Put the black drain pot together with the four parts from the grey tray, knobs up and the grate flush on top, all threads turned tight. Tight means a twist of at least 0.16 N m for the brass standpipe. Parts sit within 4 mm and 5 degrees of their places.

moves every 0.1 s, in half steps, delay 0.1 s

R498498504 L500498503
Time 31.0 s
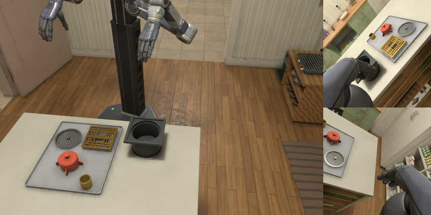C540 R384633540500600500458500409096t515488623i521606624m504606625r487607622l472604602e329604602 L482654533500600500542500591096t515512623i521394624m504394625r487393622l472396602e532658593

Rm500498500
Ri498500500m500481499r500489501l500498501
R500500503i496500500m500456485r500458494l502476507
Ri495500500m502445462r502437467l506446496
Rm502459456r503449447l507439468
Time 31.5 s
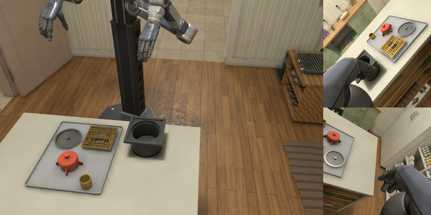C540 R384633540500600500458500409086t515488623i518605624m504573618r487578620l473589608e329604602 L482654533500600500542500591096t515512623i521394624m504394625r487393622l472396602e532658593

Ri498500500m502482469r502476456l505461455
Rr501496479l501489465
Rm500499493l500501483
Rr500500498
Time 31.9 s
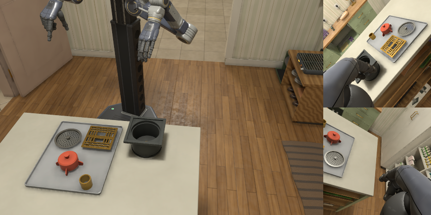C540 R384633540500600500458500409072t515488623i516605624m506544579r490539570l478539564e329604602 L482654533500600500542500591096t515512623i521394624m504394625r487393622l472396602e532658593

Rr500501496l501500497 B502502502
B506508508
Rr500500498 B512516515
Rr500500499 B518523523
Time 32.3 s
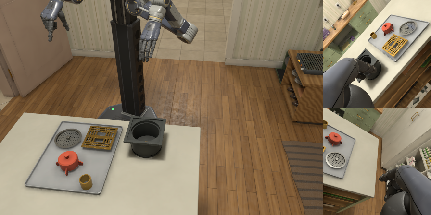C540 R386632538500600500460500409072t515488623i516605624m506543575r490540567l479539560e331604599 L485653533500600500540500592096t515512623i521394624m504394625r487393622l472396602e534658593

B523530530
B527537537
B531543542
B535548546
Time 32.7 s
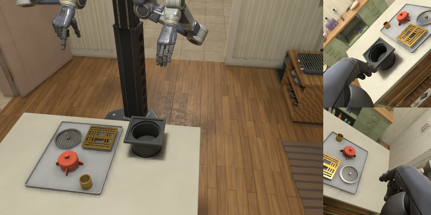C540 R407633518500600500469500405072t515488623i516605624m506543575r490540566l479539560e344604577 L505654522500600500531500595096t515512623i521394624m504394625r487393622l472396602e546658588

B537551549
B538554552
B539555554
B539555554
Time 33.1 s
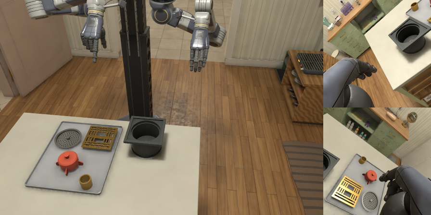C540 R443633492500600500484500401072t515488623i516605624m506543575r490540566l479539560e370604542 L540654512500600500516500599096t515512623i521394624m504394625r487393622l472396602e569658584

B539554553
L496498505 B537552550
B535548547
B532543543
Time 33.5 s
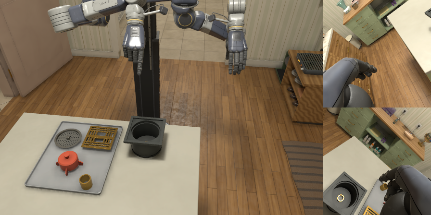C540 R484633472499600500500500400072t515488623i516605624m506543575r490540566l479539560e405604509 L577654507499600500500500600096t515512623i521394624m504394625r487393622l472396602e594659582

B528538538
B524532532
B519525525
B514518518
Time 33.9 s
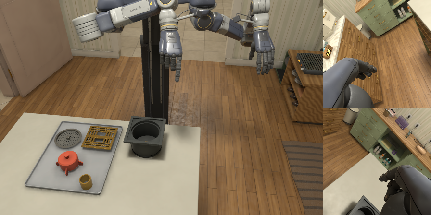C540 R514633462499600500511500401072t515488623i516605624m506543575r490540566l479539560e432604489 L602654507499600500489500599096t515512623i521394624m504394625r487393622l472396602e613658584

B508510510
hold
hold
hold
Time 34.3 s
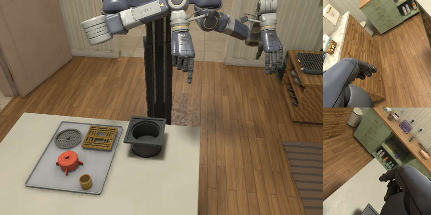C540 R521633460499600500513500401072t515488623i516605624m506543575r490540566l479539560e441604484 L608654507499600500487500599096t515512623i521394624m504394625r487393622l472396602e618658585

hold
hold
hold
hold
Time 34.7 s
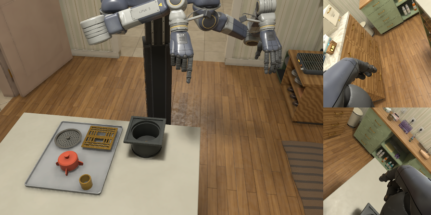C540 R521633460500600500513500401072t515488623i516605624m506543575r490540566l479539560e441604484 L607654507499600500487500599096t515512623i521394624m504394625r487393622l472396602e618659585

hold
hold
hold
R489506496500498500500t500506502i500494502
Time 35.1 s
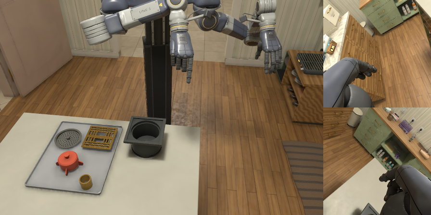C540 R521633460500600500513500401072t515488623i516605624m506543575r490540566l479539560e441604484 L607654507500600500487500599096t515512623i521394624m504394625r487393622l472396602e618658585

R475516487500494500500t500512501i500489501
R452528474500490500500i500488501
R432538464499486498500t500511500i500489500
R420546459499484498500t500511500i500488500e413544512
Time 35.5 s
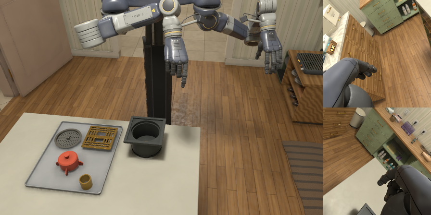C540 R514637456499600500519500402054t515499624i516593625m506543575r490540566l479539560e435607483 L608654507499600500487500599096t515512623i521394624m504394625r487393622l472396602e618658585

R417550455500482500500t500504500i500496500e414546519
R419552454500482500500t501518499i501483499m500500497r500501498l500500498e416552525
R419552454500482500500t500504500i500497500m500500499r500501500l500500499e424556529
R416552454500482500500t499500500e432556533
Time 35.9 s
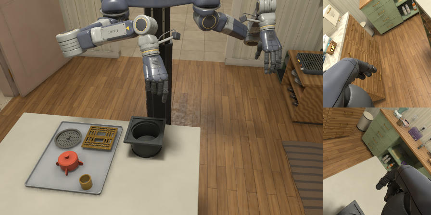C540 R496649446500600500532500405034t516513624i516579625m506544573r490540565l479539559e416618487 L607654507500600500487500599096t515512623i521394624m504394625r487393622l472396602e618659585

R416552454500482500500t499497500i499505500m500500501r500500501l500500501e439552535
R416552454499484498500e450552537
R418552453499484498500t500501500e459552535
R418552453500482500500e466544531
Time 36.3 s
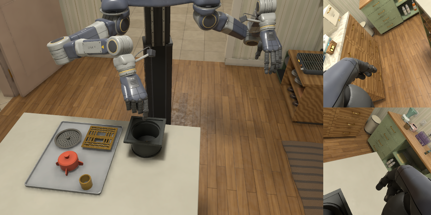C540 R478660435500600500544500410036t515511624i515582625m506544574r490541566l479539560e402630495 L607654507500600500487500599096t515512623i521394624m504394625r487393622l472396602e617658585

R419552454500482500500e474542528
R419550454498482501500e481538525
R417552455498482501500e489536519
R416552454499482498500e495534514
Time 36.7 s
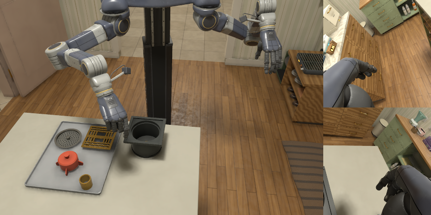C540 R461672424500600500556500417037t515511624i515582625m506544574r490541566l479539560e396639502 L607654507500600500487500599096t515512623i521394624m504394625r487393622l472396602e618658585

R418550453499482498500
R419550454498480501500
R419552454498480501500
R420552453498482501500
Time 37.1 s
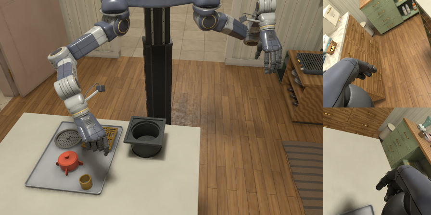C540 R443684414501600500567500426037t515511624i515582625m506544574r490541566l479539560e396646503 L607654507500600500487500599096t515512623i521394624m504394625r487393622l472396602e618659585

R420550453498482501500
R431550460498484501500
R444550470498486501500
R466544486498490501500
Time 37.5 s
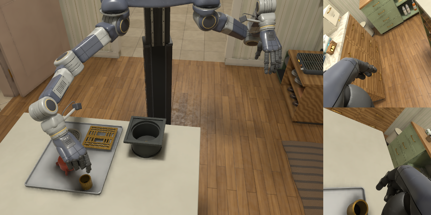C540 R427695404501600500576500435037t515511624i515582625m506544574r490541566l479539560e405647496 L607654507500600500487500599096t515512623i521394624m504394625r487393622l472396602e618659585

R486534495
R494520502500498503500
hold
R500498503500500500500
